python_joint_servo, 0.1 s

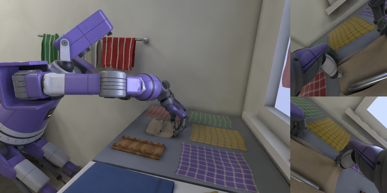R joints 132 5 -103 70 -117 70 -101, 664 57 815, -1 0 -100, 100 -10 -1, 0, tips 14 39 125, 21 50 126, 5 51 125, -13 47 121. L joints 96 40 -48 84 47 -74 27, 677 230 795, 0 0 -100, -100 7 0, 41, tips 15 -18 124, 21 -74 126, 4 -72 125, -13 -73 122. Torso joints 260. Base. Camera 593 -818 1157, -11 97 -21, 99 12 6
right.servo_j([2.308, 0.082, -1.794, 1.213, -2.035, 1.223, -1.769])
right.gripper.move(0.000)
right.move_thumb(0.014, 0.039, 0.125)
right.move_index(0.021, 0.050, 0.126)
right.move_middle(0.005, 0.051, 0.125)
right.move_ring(-0.013, 0.047, 0.121)
left.servo_j([1.673, 0.697, -0.831, 1.474, 0.818, -1.296, 0.475])
left.gripper.move(0.041)
left.move_thumb(0.015, -0.018, 0.124)
left.move_index(0.021, -0.074, 0.126)
left.move_middle(0.004, -0.072, 0.125)
left.move_ring(-0.013, -0.073, 0.122)
torso.move(0.260)
base.move(0.000, 0.000, 0.000)

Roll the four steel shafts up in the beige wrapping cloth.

right.servo_j([2.307, 0.081, -1.794, 1.211, -2.035, 1.223, -1.770])
right.move_thumb(0.018, 0.071, 0.110)
right.move_index(0.019, 0.033, 0.117)
right.move_middle(0.005, 0.043, 0.121)
left.servo_j([1.671, 0.696, -0.832, 1.470, 0.819, -1.295, 0.474])
left.gripper.move(0.032)
left.move_thumb(0.015, -0.023, 0.124)
left.move_index(0.021, -0.068, 0.126)
left.move_middle(0.004, -0.067, 0.125)
left.move_ring(-0.013, -0.068, 0.122)
